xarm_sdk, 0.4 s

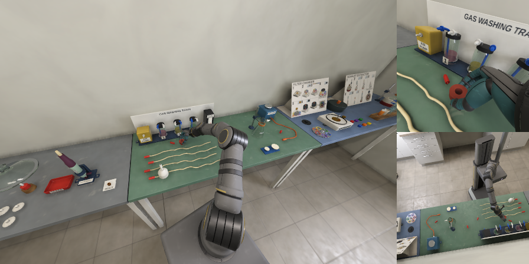R 614 -118 50, 5 50 -86, 99 -11 -1, 30, tips 13 16 104, 17 59 105, 3 58 105. Base. Camera 11 114 724, 63 -38 -68, -52 -86 0
arm.set_servo_cartesian([614.1, -117.6, 50.4, -179.5, -30.4, 83.4])
arm.set_gripper_position(320)
arm.move_thumb(12.9, 15.7, 104.3)
arm.move_index(17.0, 59.0, 105.2)
arm.move_middle(3.1, 58.4, 105.2)
base.move(0.0, 0.0, 0.0)

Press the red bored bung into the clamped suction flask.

arm.set_servo_cartesian([612.5, -123.6, 29.2, -179.8, -35.2, 83.5])
arm.set_gripper_position(168)
arm.move_thumb(13.9, 35.4, 99.5)
arm.move_index(16.7, 47.2, 102.3)
arm.move_middle(3.5, 50.6, 102.5)
base.move(-0.1, 0.0, 0.0)
